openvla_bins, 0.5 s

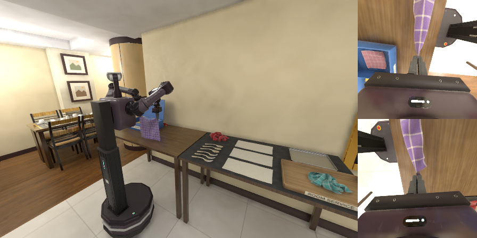R -230 -6 1459, 0 96 28, 53 -24 81, 1. L -452 -36 1593, 6 97 25, -53 24 -81, 3. Base. Camera 656, -3 -96 -26

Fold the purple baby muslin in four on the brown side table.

125 123 123 127 131 130 0 127 121 126 128 132 129 13 128 128 128
